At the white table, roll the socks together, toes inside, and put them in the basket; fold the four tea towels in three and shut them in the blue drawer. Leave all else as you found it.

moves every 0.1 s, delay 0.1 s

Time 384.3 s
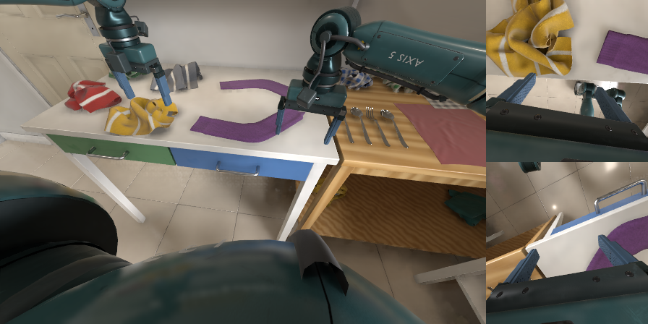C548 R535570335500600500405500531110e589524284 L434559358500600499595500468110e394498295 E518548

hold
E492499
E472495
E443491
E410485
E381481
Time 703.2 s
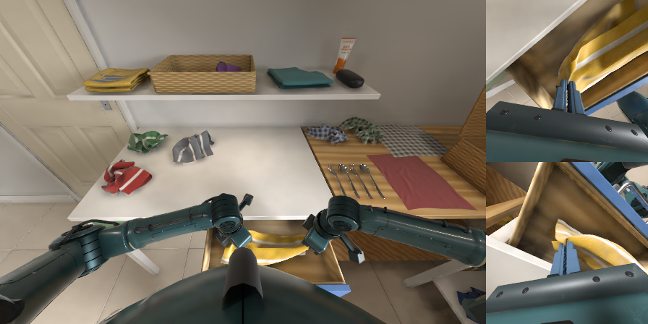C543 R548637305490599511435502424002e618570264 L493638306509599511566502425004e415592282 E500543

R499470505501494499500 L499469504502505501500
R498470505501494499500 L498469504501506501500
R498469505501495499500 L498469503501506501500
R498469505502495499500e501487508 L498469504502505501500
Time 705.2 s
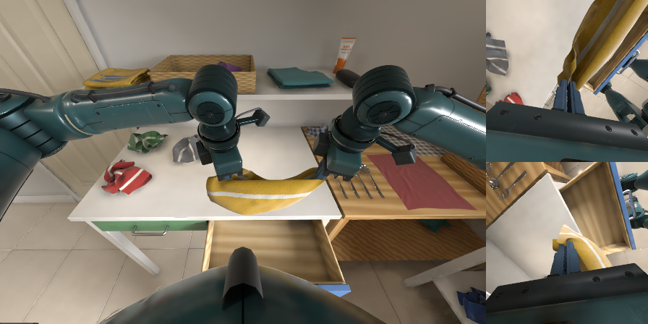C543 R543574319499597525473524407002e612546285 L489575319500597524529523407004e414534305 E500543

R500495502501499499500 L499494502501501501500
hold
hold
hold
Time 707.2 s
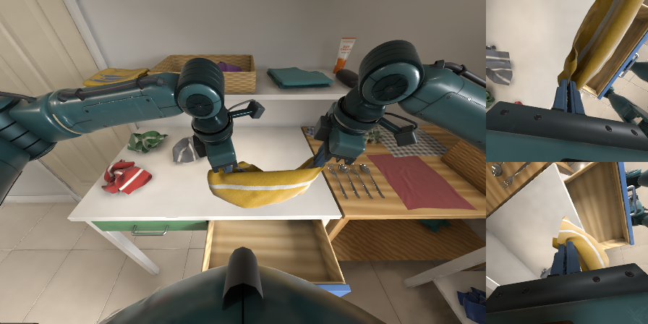C543 R541568325493596526478523405002e612541286 L489575324511596526524523406004e410534304 E500543

R493483520501493508500 L503511520502508486500
R493482520500493508500 L503510520502508486500
R493482520500493508500 L503511520502507487500
R493484520500493509500 L503511520502507487500
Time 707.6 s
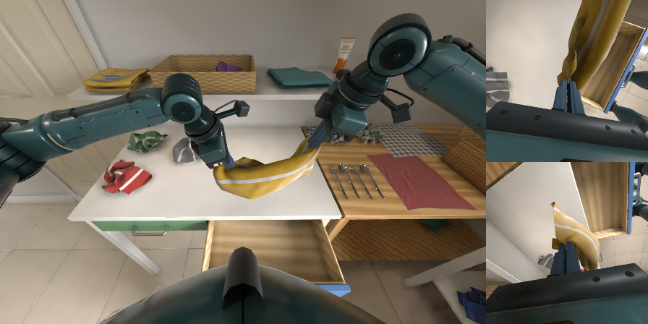C543 R539561333479595524485522403002e611541287 L490580333532591526517521404004e402543300 E500543

R493487517500494508500 L505511517501507486500
R492490512499496506500 L507511513499505485500
R491492509498497505500 L509512510498504485500
R491493509497497505500 L510512509498505485500
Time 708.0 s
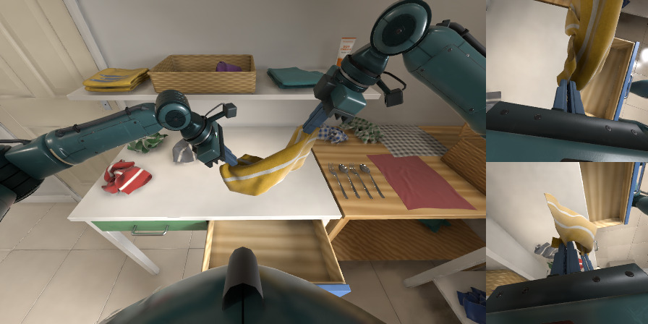C543 R535556339467592521491519402002e608541289 L493585339552582522513518403004e397551296 E500543

R491494509497497506500 L511512508498505485500
R491494509497497506500 L510512508498505485500
R491494509497497505500 L510512509498504485500
R491493509497497505500 L510512509498504485500
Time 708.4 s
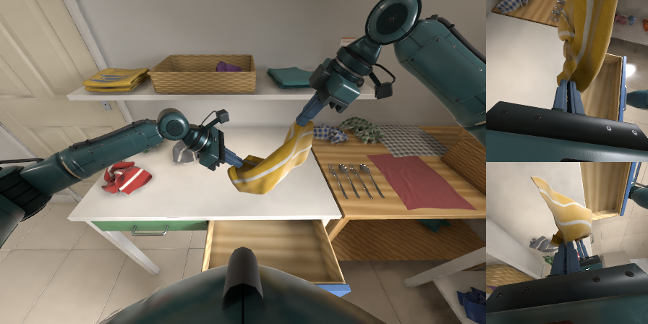C543 R531553343459590515494514401002e605541292 L497590343570570516510513401004e396560293 E500543

R491493508498497505500 L510512509498504486500
R492494508498497505500 L509511508499504487500
R494495507498497504500 L508509507499503489500
R495497504498498503500 L505506505499502492500
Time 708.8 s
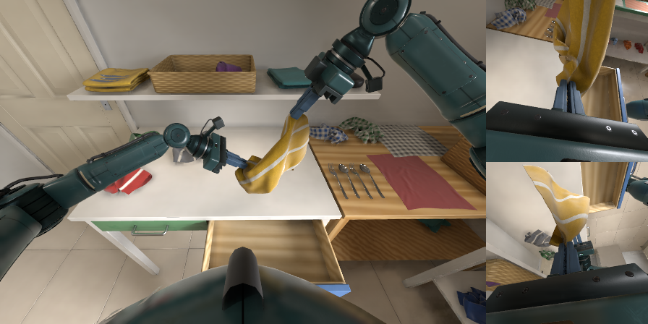C543 R528550347452587510497510401002e601541295 L501595346583555510506508401004e399569290 E500543

R497498502 L503503502500501495500e503504500
L501501500
hold
hold
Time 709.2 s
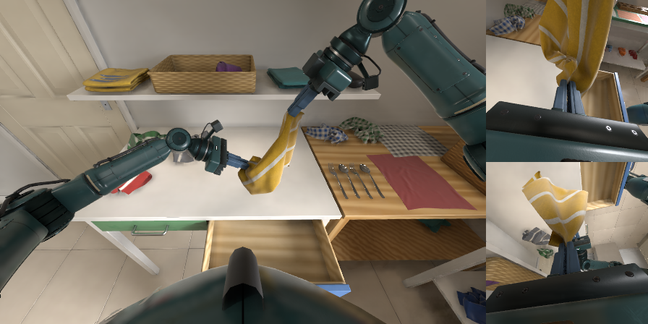C543 R527550347451587508499509400002e599541297 L502596347586550509505508400004e401572290 E500543

hold
hold
L500500500500500500506
hold
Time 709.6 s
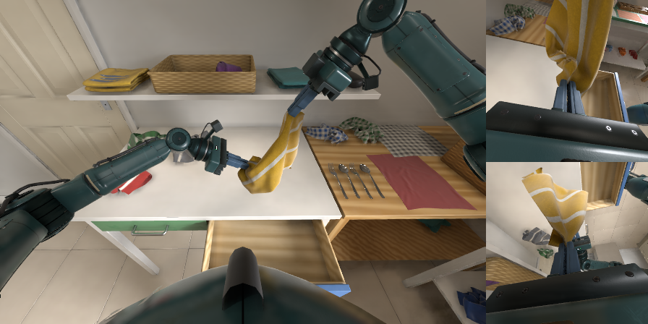C543 R527550347451587508498509400002e599541297 L502596347586550509506508400004e401572290 E500543

hold
hold
L500500500500500500511
hold
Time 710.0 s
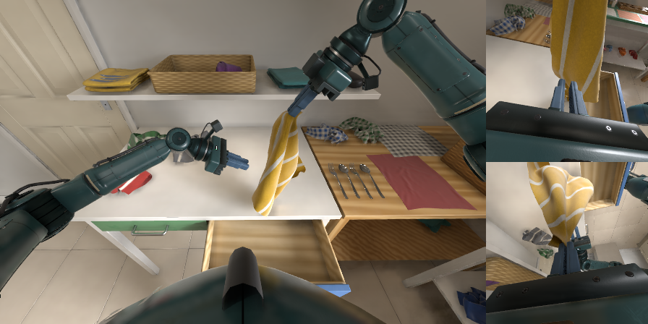C543 R527550347451587508498509400002e599541297 L502596347586550509506508400014e401572290 E500543

hold
hold
L500500500500501500510
hold
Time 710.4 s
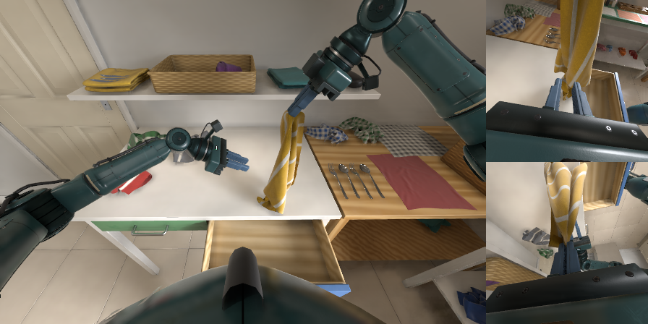C543 R527550347451587508498509400002e599541297 L502596347586550509505508400025e401572290 E500543

hold
hold
hold
hold
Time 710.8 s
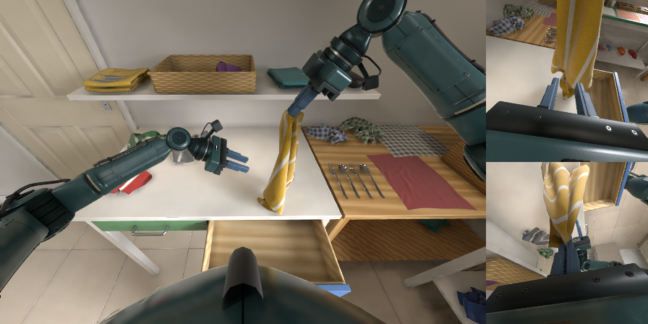C543 R527550347451587508498509400002e599541297 L502596347587550508505508400031e401572290 E500543

hold
hold
L497500500
L492501499500500499507
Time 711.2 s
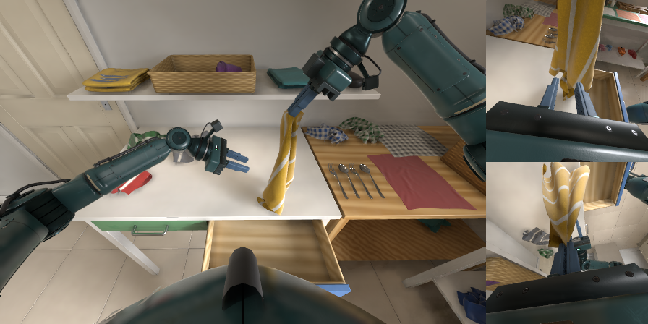C543 R527550347451587508498509400002e599541297 L502596347586550508505508400031e401572290 E500543

L484501498500500497500
R500500500 L478501498500500495512
L474502498500499495500
L473502498501499495505
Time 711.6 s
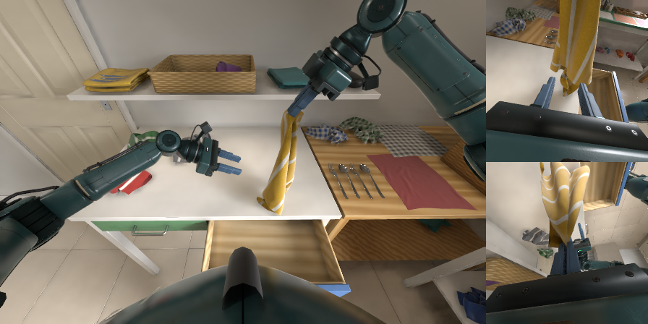C543 R527550347451587508498509400002e599541297 L495596347589545508505507400043e397574286 E500543

L474501498501500495500
L476501498500500495500
L482501499500500496500
L489501499
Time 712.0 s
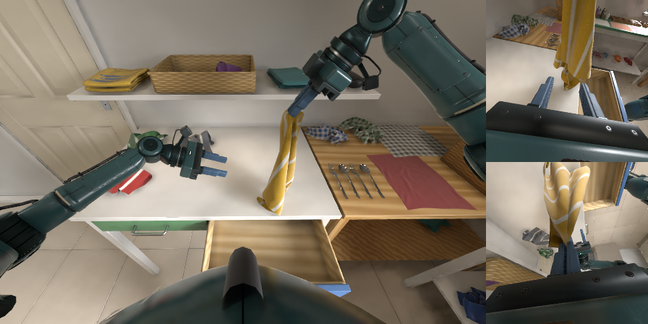C543 R527550347451587508498509400002e600541297 L484597346592539509507508401048e392576279 E500543

hold
L498500500500500500503
hold
hold
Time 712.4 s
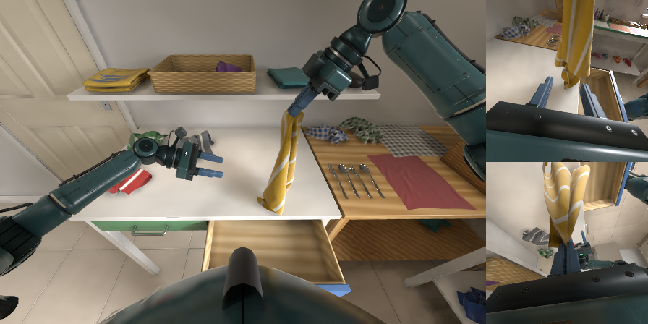C543 R527550347451587508498509400002e599541297 L482597346592538509507508401051e390577277 E500543

hold
hold
hold
hold
hold
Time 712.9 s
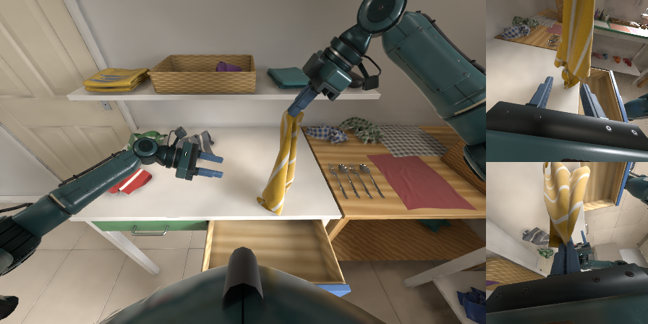C543 R527550347451587508498509400002e600541297 L482597346592538509507508401051e390577277 E500543

hold
hold
hold
hold
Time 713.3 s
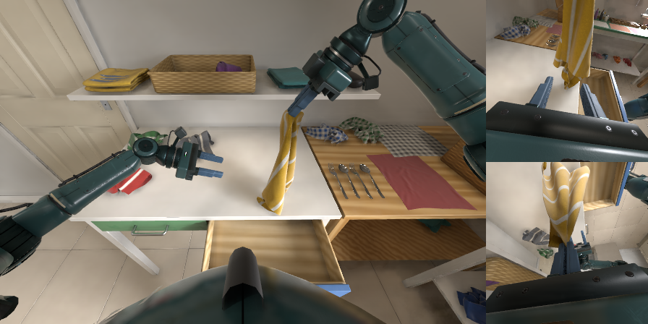C543 R527550347451587508498509400002e600541297 L482597346592538509507508401051e390577277 E500543

hold
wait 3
R500498500501498500500
R500495500503496500500
R500491501506493501500
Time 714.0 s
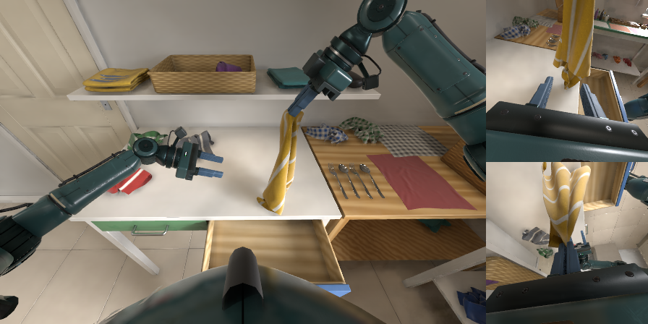C543 R527549347451586508500510400002e599541297 L482597346592538509507508401051e390577277 E500543

R500487501508490501500
R500485502509488501500
R500485502510487501500
R500485502510488501500
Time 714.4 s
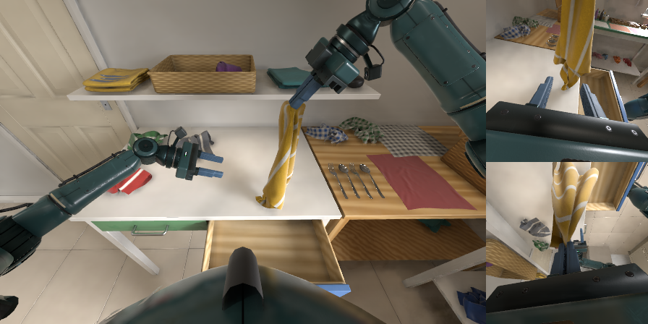C543 R527544348448585511514521403002e599539297 L482597346592538509507508401051e390577278 E500543

R500485501510488501500
R499486501510487500500
R499489501510487500500e501494499
R500493501510488499500e501496500
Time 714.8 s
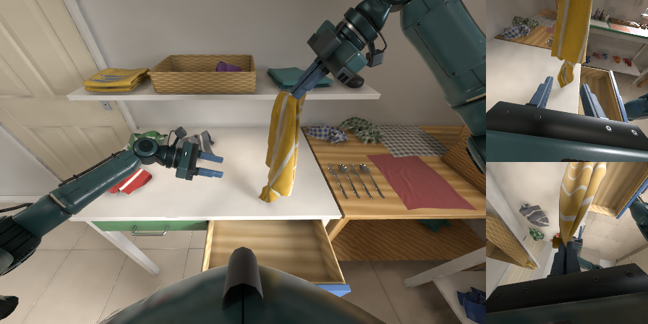C543 R527538349445582513531535412002e599538297 L482597346592538509507508401051e390577278 E500543

R501496501510488498500e501498499
R500499501510487497500
R500499501509487497500
R500498501509488497500 L500500500
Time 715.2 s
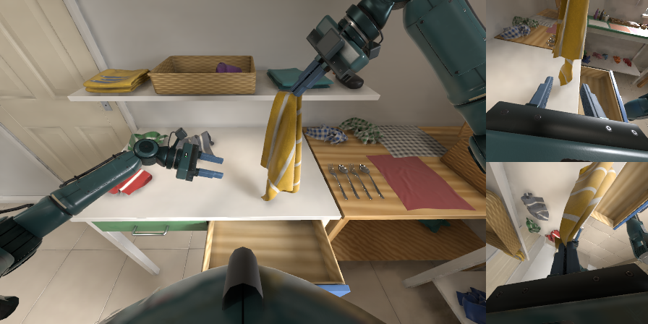C543 R527537349445582515548546425002e599538297 L482598346592538509507508401051e391577277 E500543

R500498501510488497500
R500498501510487497500
R500498501509487497500
R500498501509487497500
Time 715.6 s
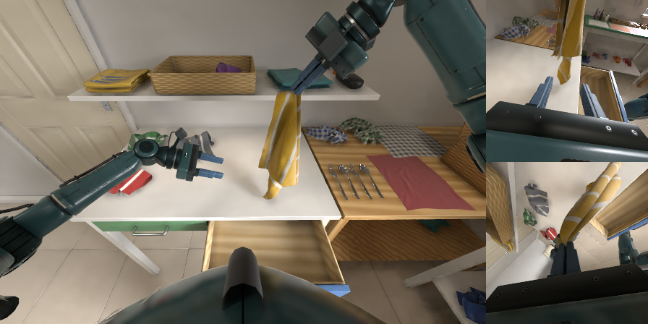C543 R527537349445582516562553442002e598537297 L482598346592538509507508401051e391577277 E500543

R500498500510488497500
R500499500510488497500
R500499501509488497500
R500498501509487497500
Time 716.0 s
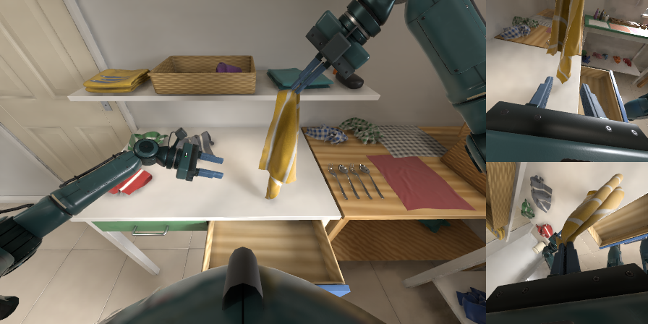C543 R527536350446582518573557462002e598538298 L482598346592538509507508401051e391577277 E500543

R500498501508488498500
R500499500506491498500
R500500500504495499500
hold
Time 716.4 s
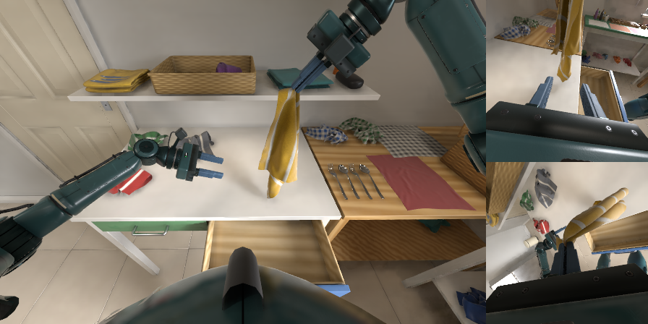C543 R527535350446582518579557480002e598538298 L482598346592538509507508401051e391577277 E500543

R500500500501499500500
hold
hold
hold
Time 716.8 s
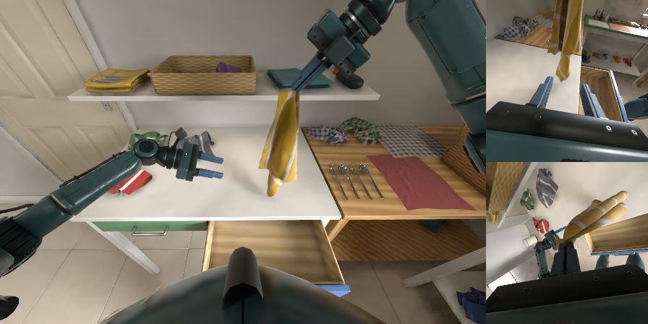C543 R527535350446582519580557482002e598538298 L482598346592538509507508401051e391577277 E500543

hold
hold
hold
hold
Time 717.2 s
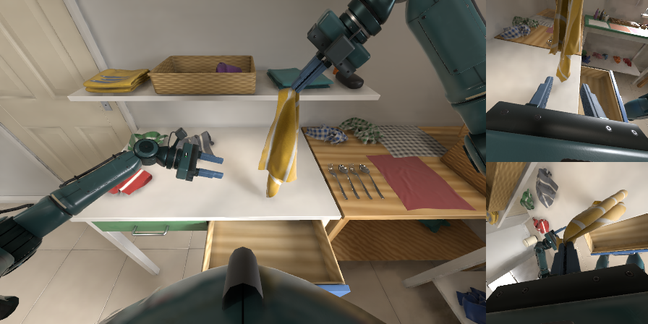C543 R527535350446582519580557481002e598538298 L482598346592538509507508401051e391577277 E500543

hold
hold
hold
hold
hold
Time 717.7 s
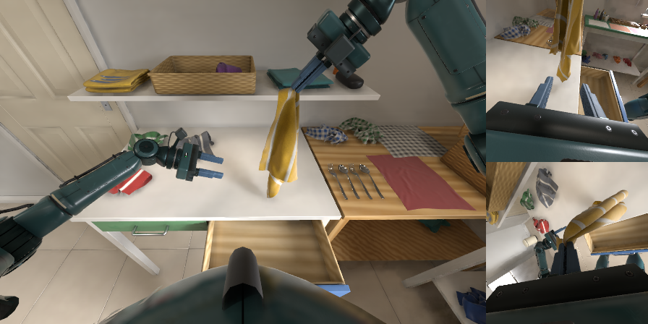C543 R527535350446582519580557481002e598538298 L482598346592538509507508401051e391577277 E500543

hold
hold
hold
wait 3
L503500501500501499500
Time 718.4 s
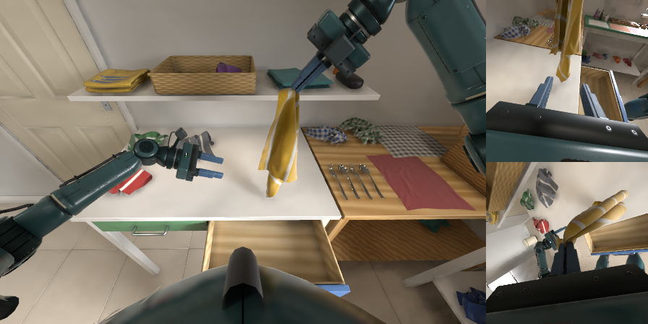C543 R527535350446582519580557481002e598538298 L482598346592538509507508401051e391577277 E500543

L506500502499501499496
L512500504498501499500
L517500505498501498500
L521501506498501498500
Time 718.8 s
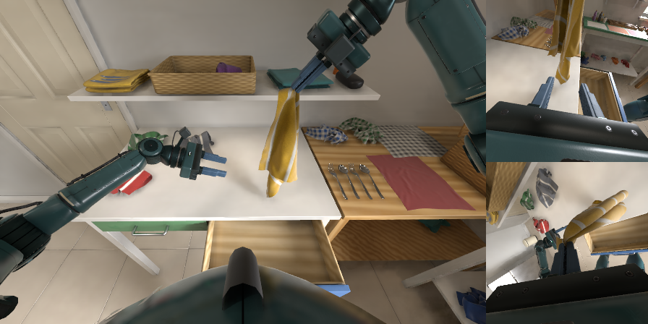C543 R527535350446582519580557481002e598538298 L486598347593537507505506400047e393578279 E500543

L521501507498502498496
L521501507498502498500e516502514
L521500507498502498500
L521500507498501498500
